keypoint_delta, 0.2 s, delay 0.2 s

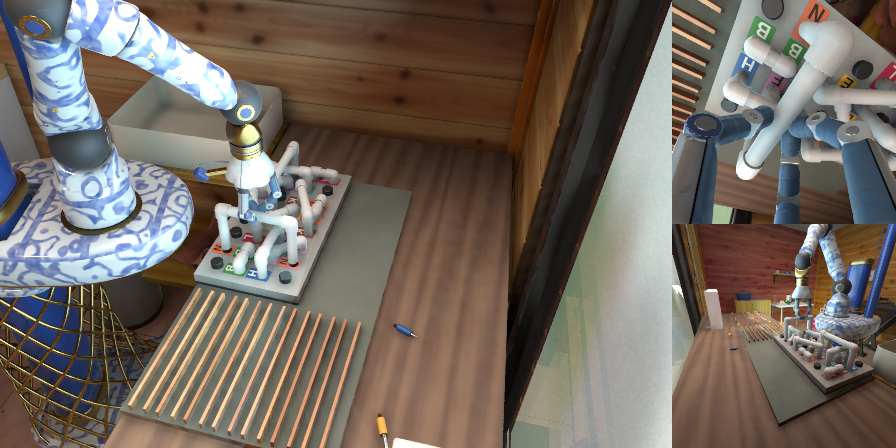R -155 758 917, 2 100 4, 27 -5 96, 12, tips 0 -18 145, 5 11 141, -5 10 141. Base. Camera 920, 0 65 76, 100 -1 0

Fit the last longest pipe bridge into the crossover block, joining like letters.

R499512498500502497504500509t500530482i478480478m523479478 B500500500
